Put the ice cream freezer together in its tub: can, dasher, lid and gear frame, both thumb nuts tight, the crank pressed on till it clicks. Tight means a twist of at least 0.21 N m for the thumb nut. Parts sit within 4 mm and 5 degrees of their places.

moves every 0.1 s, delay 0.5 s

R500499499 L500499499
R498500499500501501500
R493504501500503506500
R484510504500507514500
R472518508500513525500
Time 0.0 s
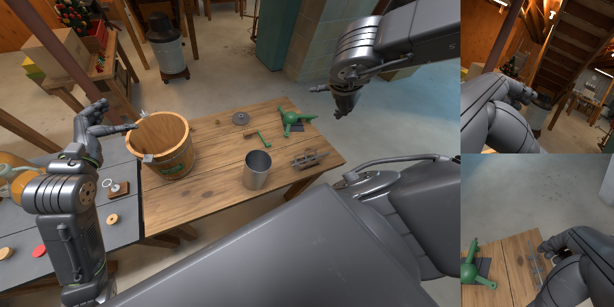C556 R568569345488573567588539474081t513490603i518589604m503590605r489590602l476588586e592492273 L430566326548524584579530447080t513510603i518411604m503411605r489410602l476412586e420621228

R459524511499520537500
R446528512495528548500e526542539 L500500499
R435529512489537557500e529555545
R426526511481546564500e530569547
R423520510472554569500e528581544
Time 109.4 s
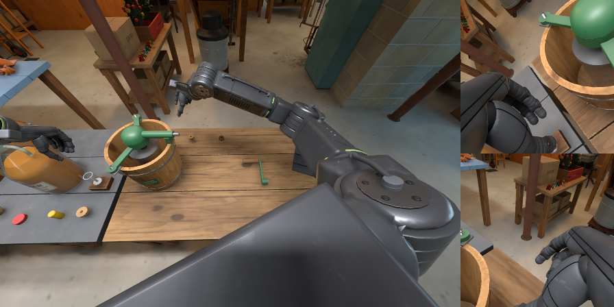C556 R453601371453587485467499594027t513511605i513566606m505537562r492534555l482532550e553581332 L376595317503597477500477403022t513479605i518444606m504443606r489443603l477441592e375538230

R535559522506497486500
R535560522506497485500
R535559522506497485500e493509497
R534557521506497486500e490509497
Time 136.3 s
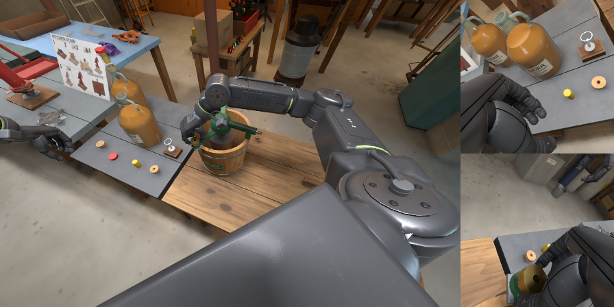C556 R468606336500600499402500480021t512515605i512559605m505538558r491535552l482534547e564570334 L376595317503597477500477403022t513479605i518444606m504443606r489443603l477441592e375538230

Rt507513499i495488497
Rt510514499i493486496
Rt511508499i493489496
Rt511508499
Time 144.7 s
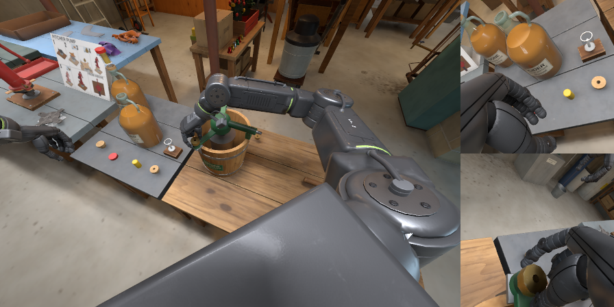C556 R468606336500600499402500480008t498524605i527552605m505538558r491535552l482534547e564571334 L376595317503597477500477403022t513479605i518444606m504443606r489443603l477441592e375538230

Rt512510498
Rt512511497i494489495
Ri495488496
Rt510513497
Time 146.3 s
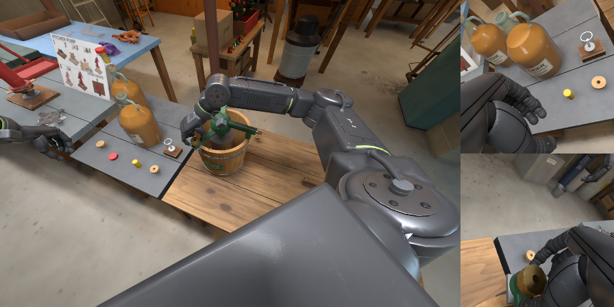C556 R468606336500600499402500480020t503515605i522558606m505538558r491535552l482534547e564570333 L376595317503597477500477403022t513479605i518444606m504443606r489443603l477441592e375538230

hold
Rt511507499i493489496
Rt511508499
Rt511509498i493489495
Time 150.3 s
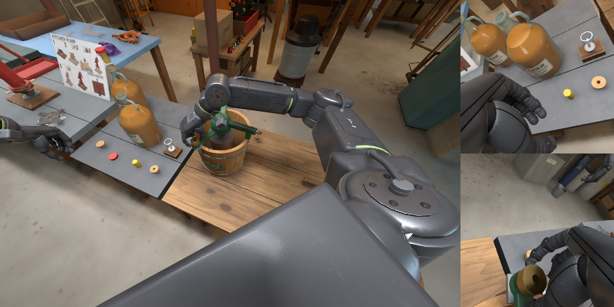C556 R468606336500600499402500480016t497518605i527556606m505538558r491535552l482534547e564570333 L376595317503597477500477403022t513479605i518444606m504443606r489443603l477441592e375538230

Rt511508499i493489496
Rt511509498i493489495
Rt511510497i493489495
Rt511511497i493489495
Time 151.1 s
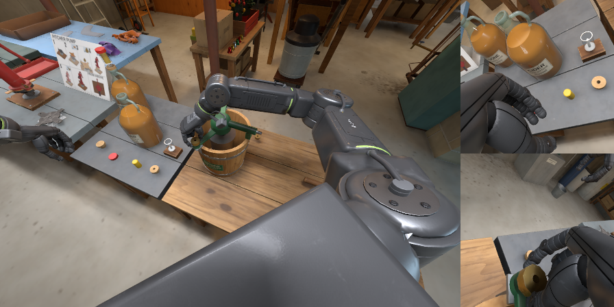C556 R468607336500600499402500480012t504521605i522554606m505538558r491535552l482534547e564571333 L376595317503597477500477403022t513479605i518444606m504443606r489443603l477441592e375538230

Rt502495500i499505500
Rt500495500i500504500
Rt495498500i506502500
Rt488502500i511498500
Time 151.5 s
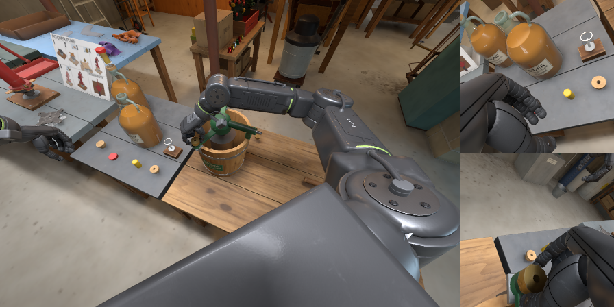C556 R468607336500600499402500480015t511519605i514556605m505538558r491535552l482534547e564571333 L376595317503597477500477403022t513479605i518444606m504443606r489443603l477441592e375538230

Rt486505500i514495500
Rt490507500i510493500
Rt498509500i502491499
Rt506512499i495488497
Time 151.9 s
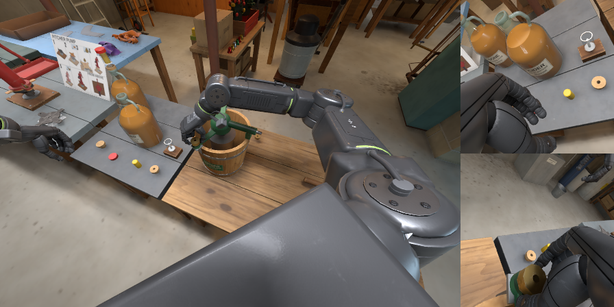C556 R468606336500600499402500480022t512514605i513560605m505538558r491535552l482534547e564571333 L376595317503597477500477403022t513479605i518444606m504443606r489443603l477441592e375538230

Rt509514499i492486496
Rt511508499i493489496
hold
Rt511508499i493490496
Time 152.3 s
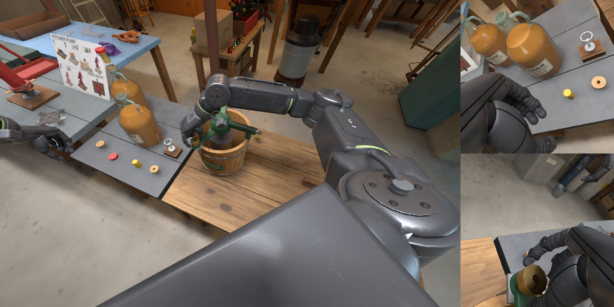C556 R468607336500600499402500480014t497519605i528554606m505538558r491535552l482534547e564571333 L376595317503597477500477403022t513479605i518444606m504443606r489443603l477441592e375538230

Rt511508499
Rt511509498i493489496
Rt512510497i494489495
Ri494489496
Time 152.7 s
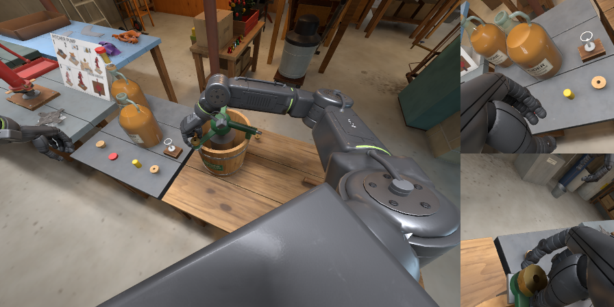C556 R468607336500600499402500480008t500524605i525552606m505538558r491535552l482534547e564571333 L376595317503597477500477403022t513479605i518444606m504443606r489443603l477441592e375538230

Rt511512497
Ri497488496
Rt504498500i497501500
Rt503496500i498504500
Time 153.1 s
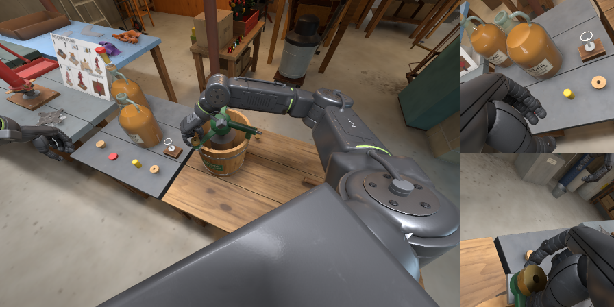C556 R468607336500600499402500480013t504521605i520554606m505538558r491535552l482534547e564571333 L376595317503597477500477403022t513479605i518444606m504443606r489443603l477441592e375538230

Rt501495500i499505500
Rt497497500i503503500
Rt490500500i509500500
Rt486504500i513496500
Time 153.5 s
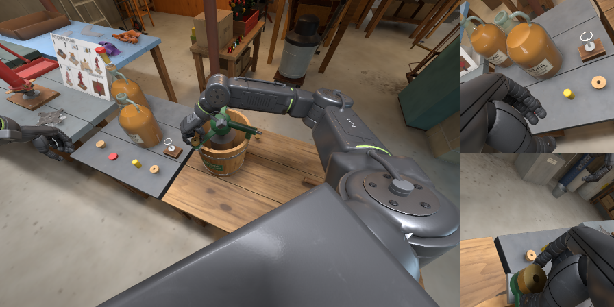C556 R468607336500600499402500480015t510519605i514555605m505538558r491535552l482534547e564571333 L376595317503597477500477403022t513479605i518444606m504443606r489443603l477441592e375538230

Rt487507500i512494500
Rt495508500i506493499
Rt503511500i498490498
Rt509514499i493487496
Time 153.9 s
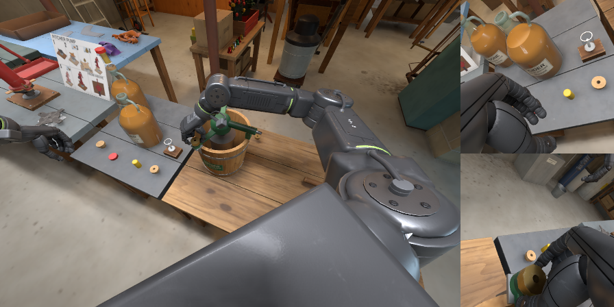C556 R468606336500600499402500480023t510514605i515560606m505538558r491535552l482534547e564571334 L376595317503597477500477403022t513479605i518444606m504443606r489443603l477441592e375538230

Rt511509500i493488497
hold
Rt511508499i494489496
Rt511508498i493489495
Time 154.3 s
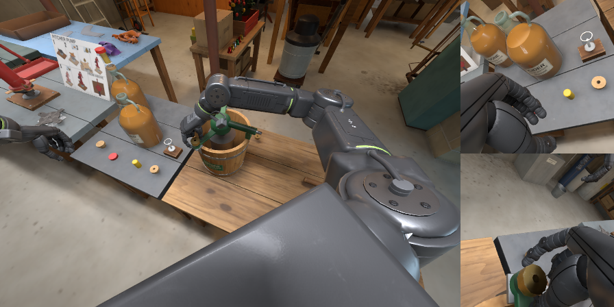C556 R468607336500600499402500480012t497521605i528553605m505538558r491535552l482534547e564571333 L376595317503597477500477403022t513479605i518444606m504443606r489443603l477441592e375538230

Rt512509497i493489495
Ri493489495
Rt512511497i494489496
Rt511512497i495488496
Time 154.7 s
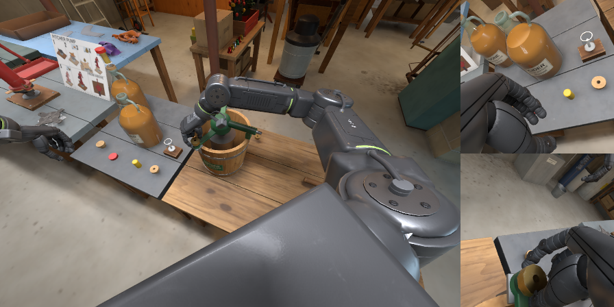C556 R468607336500600499402500480009t501523605i525552606m505538558r491535552l482534547e564571333 L376595317503597477500477403022t513479605i518444606m504443606r489443603l477441592e375538230

Rt511513497
Rt505499500i497501500
Rt503497500i498503500
Rt502495500i499505500
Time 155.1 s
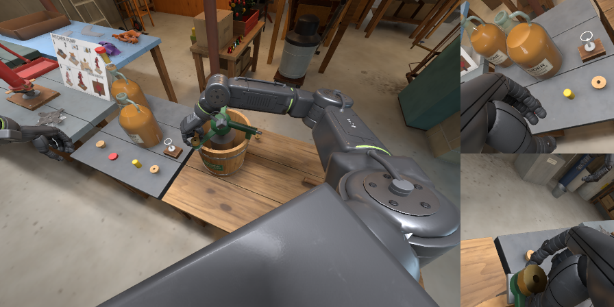C556 R468607336500600499402500480013t505520604i519554605m505538558r491535552l482534547e564571333 L376595317503597477500477403022t513479605i518444606m504443606r489443603l477441592e375538230

Rt499497500i502503500
Rt493499500i507501500
Rt488503500i512497500
Rt486506500i513494500
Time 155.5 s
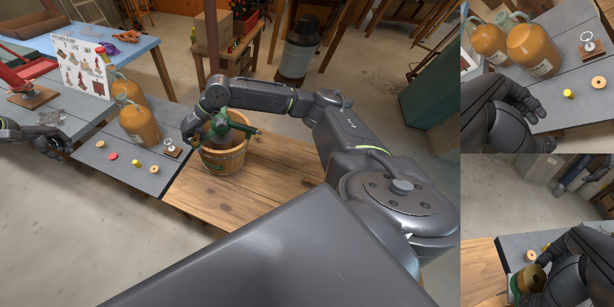C556 R468607336500600499402500480017t511517605i513557606m505538558r491535552l482534547e564571333 L376595317503597477500477403022t513479605i518444606m504443606r489443603l477441592e375538230

Rt491507500i508493499
Rt499510500i500491499
Rt507513499i494488497
Rt510514499i493486496
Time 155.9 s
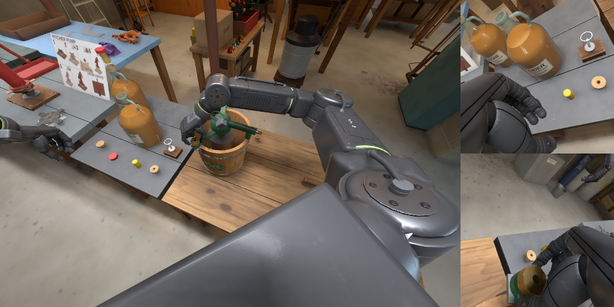C556 R468606336500600499402500480022t508514605i518560606m505538558r491535552l482534547e564571334 L376595317503597477500477403022t513479605i518444606m504443606r489443603l477441592e375538230

Rt511508500i494489497
Rt511508499i494489496
Rt511508499i493489496
Rt511508498i492489495
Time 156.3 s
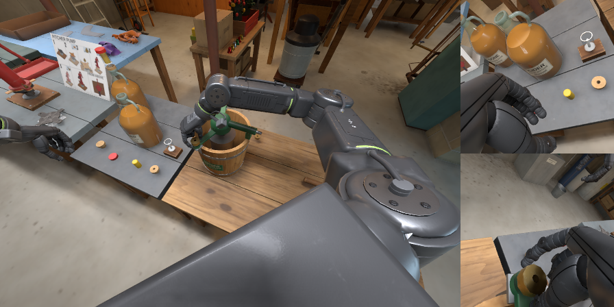C556 R468607336500600499402500480009t498523605i527552605m505538558r491535552l482534547e564571333 L376595317503597477500477403022t513479605i518444606m504443606r489443603l477441592e375538230

Rt512509498
Rt512511497i493489495
Rt512512497
Ri495488496
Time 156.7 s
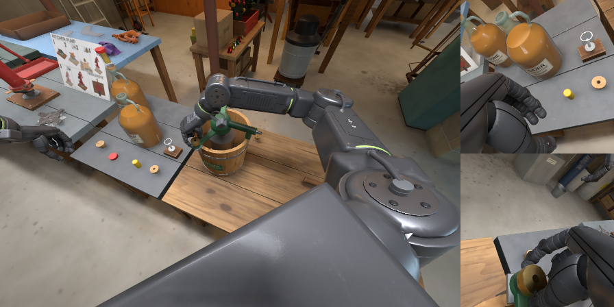C556 R468607336500600499402500480009t501523605i525552606m505538558r491535552l482534547e564571333 L376595317503597477500477403022t513479605i518444606m504443606r489443603l477441592e375538230

Rt510513497
Rt505498500i498502500
Rt503495500i499505500
Rt501495500i500505500
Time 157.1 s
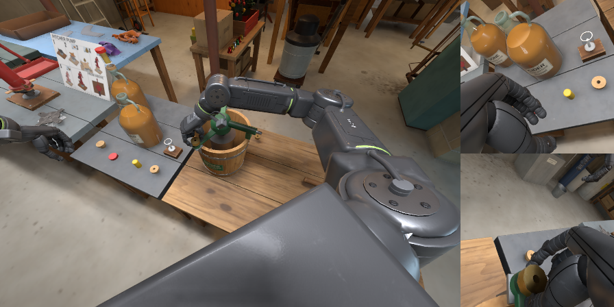C556 R468607336500600499402500480014t505520605i518555606m505538558r491535552l482534547e564571333 L376595317503597477500477403022t513479605i518444606m504443606r489443603l477441592e375538230

Rt496498500i504502500
Rt490501500i511499500
Rt486505500i514495500
Rt488506500i512494500
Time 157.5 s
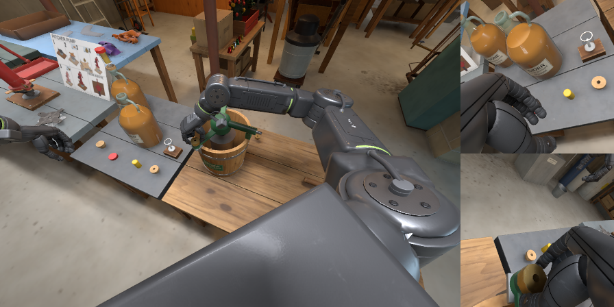C556 R468607336500600499402500480018t511517605i513557605m505538558r491535552l482534547e564571333 L376595317503597477500477403022t513479605i518444606m504443606r489443603l477441592e375538230

Rt496509500i504492499
Rt505512500i496489498
Rt510514499i492486496
Rt512509500
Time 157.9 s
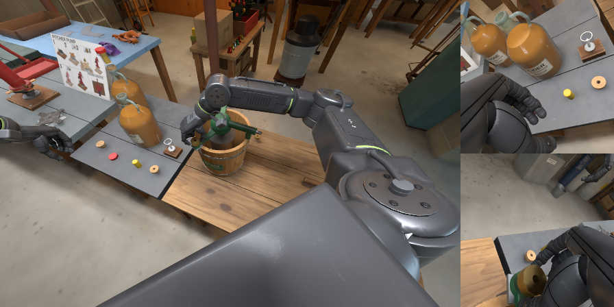C556 R468606336500600499402500480021t505515605i520559606m505538558r491535552l482534547e564571334 L376595317503597477500477403022t513479605i518444606m504443606r489443603l477441592e375538230

Rt511508499i494489496
Rt511508499i493489496
Rt511508499
Rt512509498i493489496
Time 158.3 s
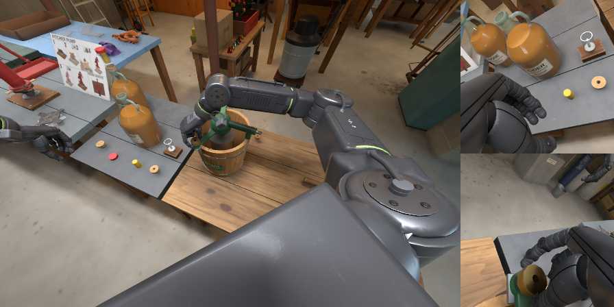C556 R468607336500600499402500480009t498524605i527552605m505538558r491535552l482534547e564571333 L376595317503597477500477403022t513479605i518444606m504443606r489443603l477441592e375538230

Rt512510497i493489495
Rt512511497i494488495
Rt511512497i495488496
Rt510512497
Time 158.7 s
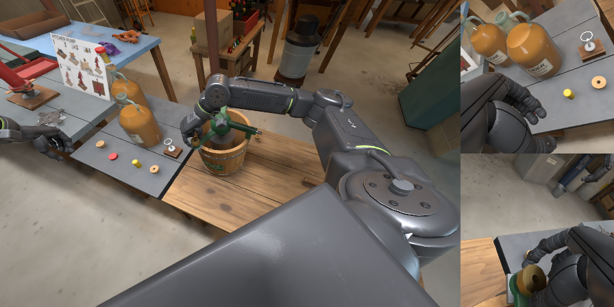C556 R468607336500600499402500480010t501523605i524553606m505538558r491535552l482534547e564571333 L376595317503597477500477403022t513479605i518444606m504443606r489443603l477441592e375538230

Rt506498500i497501500
Rt504495500i499503500
Rt503494500i499505500
R501499499t499497500i503503500
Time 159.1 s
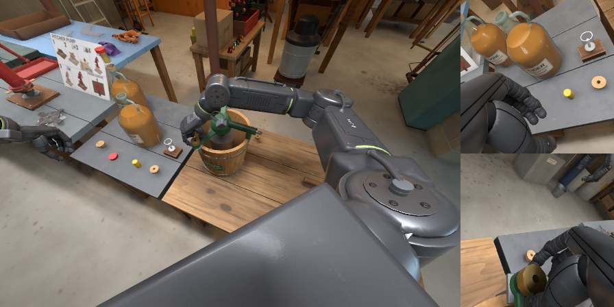C556 R468607336500600499402500480014t506520604i516555605m505538558r491535552l482534547e564571333 L376595317503597477500477403022t513479605i518444606m504443606r489443603l477441592e375538230

Rt492500500i508500500
Rt487504500i513496500
Rt487506500i513494500
Rt493507500i507493499
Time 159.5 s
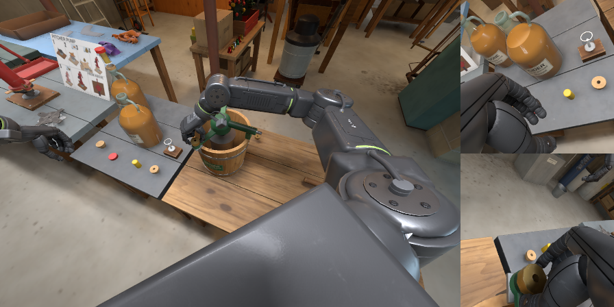C556 R468607336500600499402500480020t511516604i513558606m505538558r491535552l482534547e564570333 L376595317503597477500477403022t513479605i518444606m504443606r489443603l477441592e375538230

Rt501510500i499490498
Rt508513500i494487497
Rt510513499i492486496
Rt511508500i493489497
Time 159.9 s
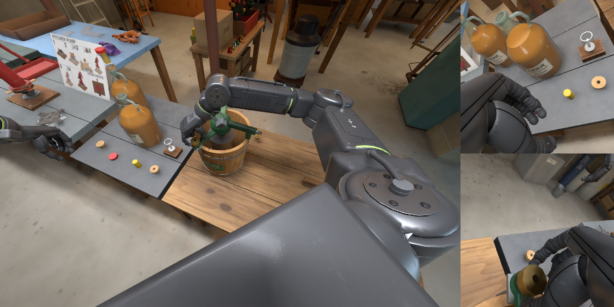C556 R468607336500600499402500480019t501516605i523558606m505538558r491535552l482534547e564571333 L376595317503597477500477403022t513479605i518444606m504443606r489443603l477441592e375538230

Rt511508499i493489496
Rt511508499i493489496
Rt511508498i492488495
Rt512509498i493488495
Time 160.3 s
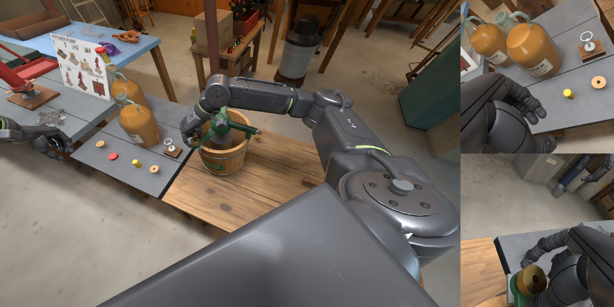C556 R468607336500600499402500480008t499524605i527552605m505538558r491535552l482534547e564571334 L376595317503597477500477403022t513479605i518444606m504443606r489443603l477441592e375538230

Rt512510497i494488495
Rt512511497i495488495
Ri496487496
Rt510512497i498487496
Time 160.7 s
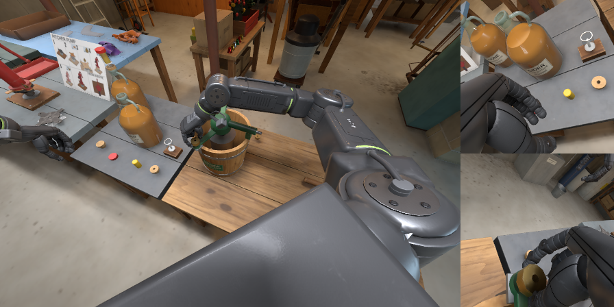C556 R468607336500600499402500480010t502523605i523553606m505538558r491535552l482534547e564571333 L376595317503597477500477403022t513479605i518444606m504443606r489443603l477441592e375538230

Rt505497500i498502500
Rt503494500i499505500
Rt501494500i501505500
Rt495497500i506502499
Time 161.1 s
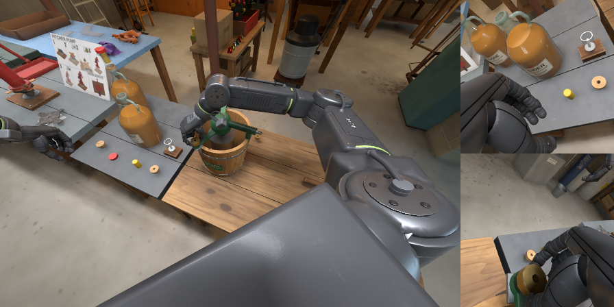C556 R468607336500600499402500480014t507520604i515555605m505538558r491535552l482534547e564571333 L376595317503597477500477403022t513479605i518444606m504443606r489443603l477441592e375538230

Rt489502500i511498500
Rt486506500i513495500
Rt490508500i510493500
Rt498509500i503492499
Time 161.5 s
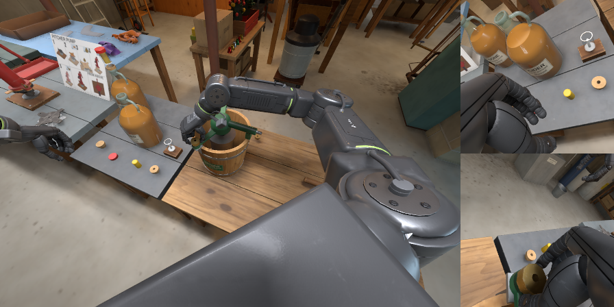C556 R468607336500600499402500480020t511516604i512559606m506538558r491535552l482534547e564570333 L376595317503597477500477403022t513479605i518444606m504443606r489443603l477441592e375538230

Rt506512500i496488498
Rt510513499i492486496
Rt511508500i493488497
Ri493489496
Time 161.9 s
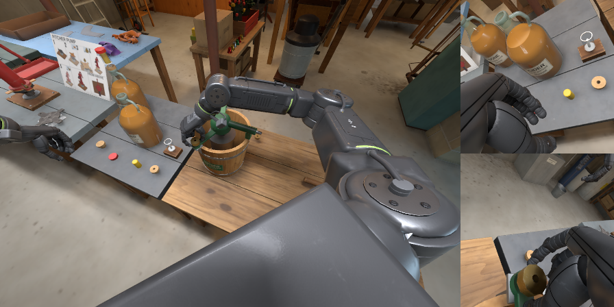C556 R468607336500600499402500480018t499517604i525557605m505538558r491535552l482534547e564571333 L376595317503597477500477403022t513479605i518444606m504443606r489443603l477441592e375538230

Rt511508499
Rt511508498i493488495
Rt512509498i493488495
Ri493488495
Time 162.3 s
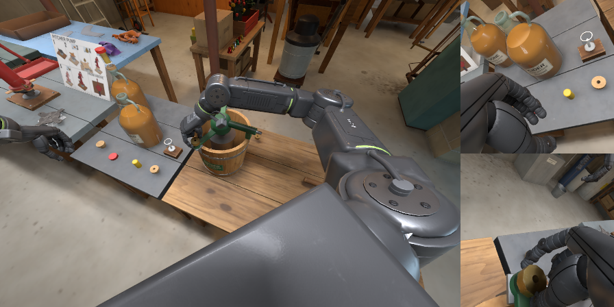C556 R468607336500600499402500480008t499525604i526552606m505538558r491535552l482534547e564571333 L376595317503597477500477403022t513479605i518444606m504443606r489443603l477441592e375538230

Rt512510497i494488495
Rt512511497i495487496
Rt511512497i497487496
Rt506497501i497501500
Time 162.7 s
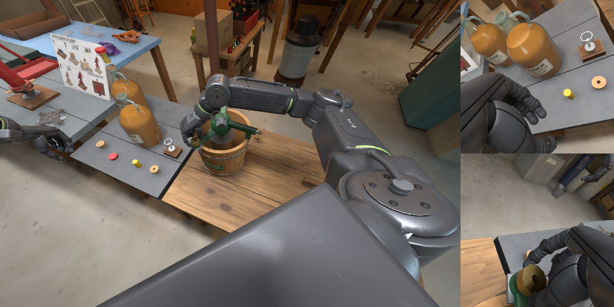C556 R468607336500600499402500480011t502522604i523554606m505538558r491535552l482534547e564571333 L376595317503597477500477403022t513479605i518444606m504443606r489443603l477441592e375538230

Rt504495500i499504499
R501499498t503494500i500505500
Rt498497500i503503500
Rt491500500i509500500
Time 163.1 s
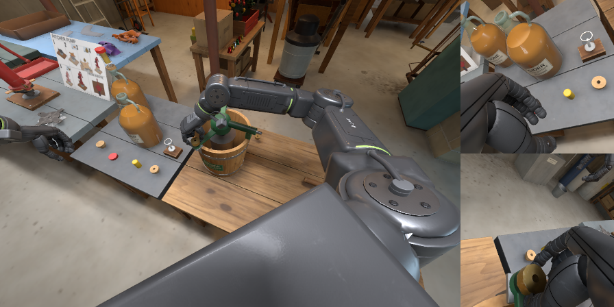C556 R468607336500600499402500480014t507520604i514556606m505538558r491535552l482534547e564571333 L376595317503597477500477403022t513479605i518444606m504443606r489443603l477441592e375538230

Rt486504500i513495500
Rt487506500i512493500
Rt495508500i506492499
Rt503511500i498490498
